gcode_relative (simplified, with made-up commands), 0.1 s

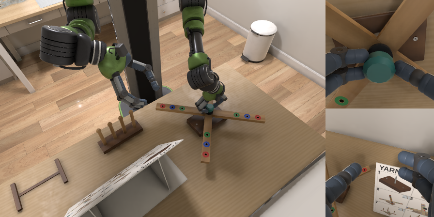R 663 -139 441, 64 51 -57, 62 -79 0, 47, tips 0 -33 146, 12 31 146, -12 32 147. L 545 150 93, -1 0 -100, -2 100 0, 27, tips 0 23 129, 12 -20 130, -12 -21 130. Base. Camera 1039 -211 874, -58 17 -80, 33 94 -4

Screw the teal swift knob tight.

T1 G91 G1 X0.0 Y0.0 Z0.0 A0.0 B0.0 C0.0 S47.0
T2 G91 G1 X0.0 Y0.0 Z0.0 A0.0 B0.0 C0.0 S29.7
T2 M100 (thumb) 0.0 2.0 0.2
T2 M100 (index) 0.0 -2.1 0.1
T2 M100 (middle) 0.0 -2.1 0.1
